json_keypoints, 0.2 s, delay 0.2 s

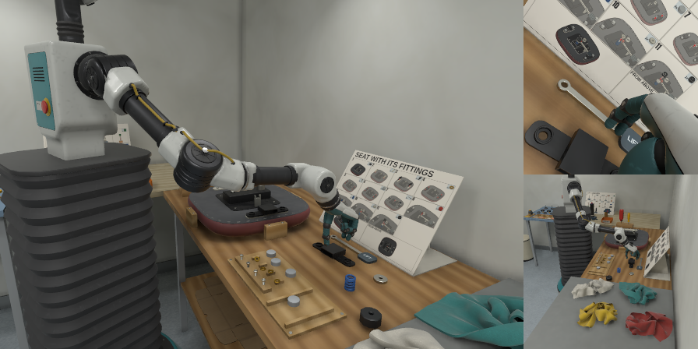R 431 -632 39, 0 0 -100, 96 -28 0, 64, tips 15 8 124, 24 86 125, 6 86 125, -10 40 66, -21 40 59. Base. Camera -408 -1043 473, 74 62 -26, 65 -76 2
{"arm": {"points": [430.5, -632.2, 158.5, 390.4, -620.0, 38.5, 470.6, -643.4, 38.5], "thumb": [15.1, 7.7, 124.4], "index": [23.8, 86.2, 125.2], "middle": [6.5, 86.3, 125.4], "ring": [-9.8, 40.1, 66.2], "little": [-21.0, 39.5, 59.1]}, "base": [0.0, 0.0, 0.000]}

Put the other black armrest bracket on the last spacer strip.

{"arm": {"points": [433.3, -622.3, 122.6, 392.8, -610.9, 2.7, 473.1, -633.9, 2.5], "thumb": [15.1, 8.0, 124.4], "ring": [-9.9, 40.1, 65.8], "little": [-20.8, 39.5, 59.3]}, "base": [-0.1, -0.2, 0.000]}
